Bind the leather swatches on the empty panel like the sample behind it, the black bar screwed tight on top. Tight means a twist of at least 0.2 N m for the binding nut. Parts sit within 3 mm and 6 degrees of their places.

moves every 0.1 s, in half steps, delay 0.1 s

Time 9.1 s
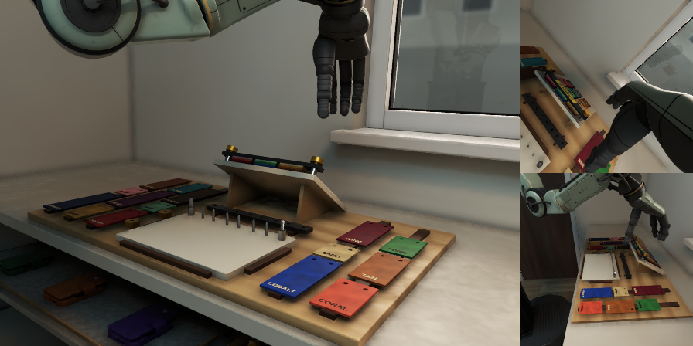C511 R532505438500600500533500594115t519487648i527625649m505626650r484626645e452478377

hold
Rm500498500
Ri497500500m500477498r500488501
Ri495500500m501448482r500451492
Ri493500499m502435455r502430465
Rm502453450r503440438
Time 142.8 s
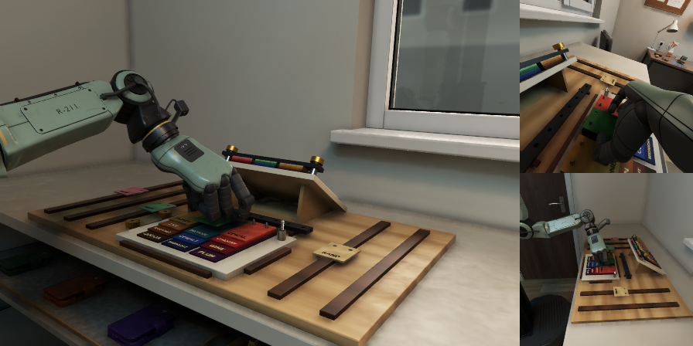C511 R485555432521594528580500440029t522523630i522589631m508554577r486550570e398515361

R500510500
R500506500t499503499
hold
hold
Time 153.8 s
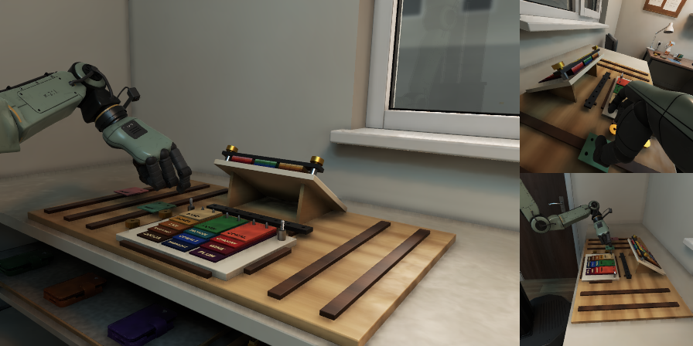C511 R453550468524593529579499439035t521519635i520594637m508552590r486549579e398511383

R434500581
R434500581
R434498581
R439500575
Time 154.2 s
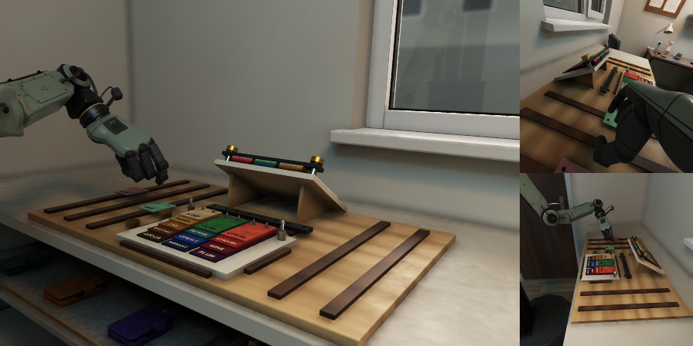C511 R439550486524593529579499439035t521519635i520594637m508552590r486549579e395505399

R446502567
R456512552
R470522537
R483526519
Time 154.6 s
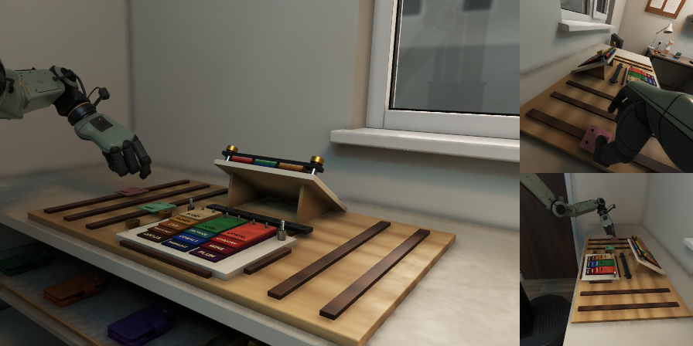C511 R427551500524593529579499439035t521519635i520594637m508552590r486549579e390495413

R493524507
R499516501
R501508501
hold
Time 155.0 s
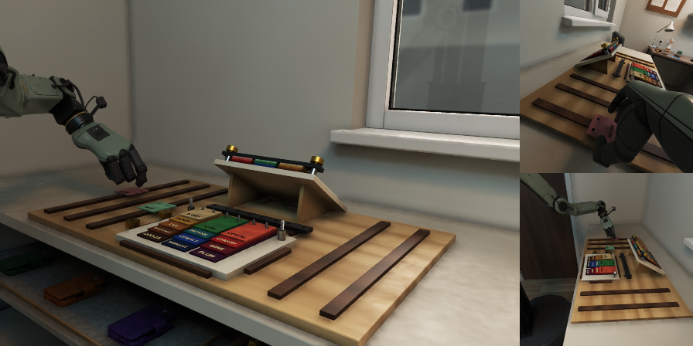C511 R424556503523593529580499439035t521519635i520594637m508552590r486549579e389493417

hold
hold
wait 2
R501512501500502500500
R504524504500504500500
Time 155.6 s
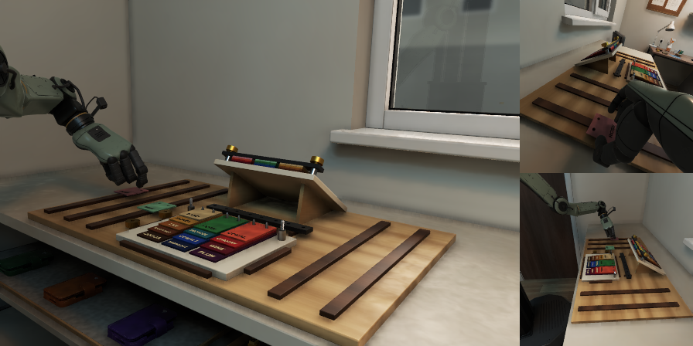C511 R425557503523593530580500439035t521519635i520594637m508552590r486549579e389493417

R504522504501504501500
R501516501
R500510500
hold
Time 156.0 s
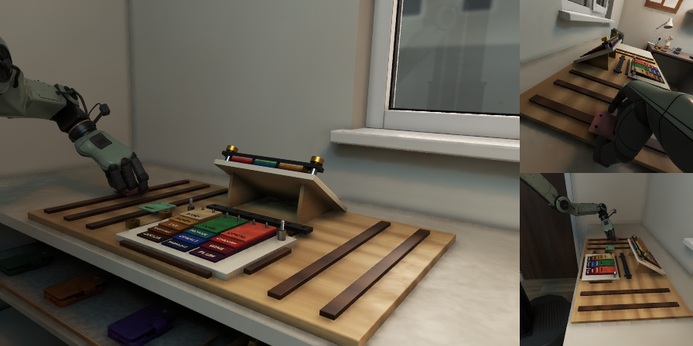C511 R425561504523593529578500438035t521519635i520594637m508552590r486549579e389491419

R499502499
Rt500502497i500498497
Rt501505493i501495494
hold
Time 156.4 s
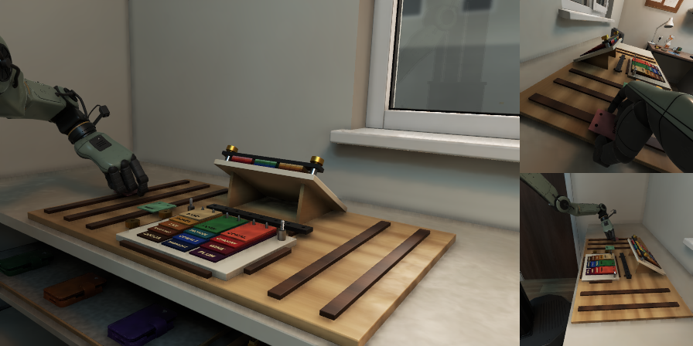C511 R425562504523593530578500438034t521519635i521593636m508552590r486549579e389491419

Rt501504496i501496497
Rt500501500i500501500
Rt499500503i500499500m500500499
Rt499501502i500497499m500500496r500500496
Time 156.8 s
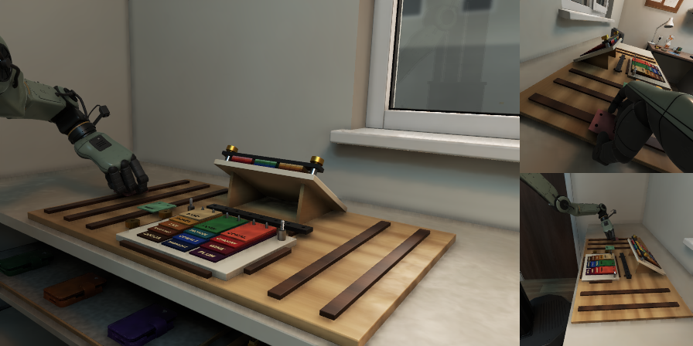C511 R425562504523593530578500438028t522524629i522590631m508552590r486549579e389491419

hold
Rt501502499m500500496
Rm500500496r500500497
Rt500503499m500500496r500500497
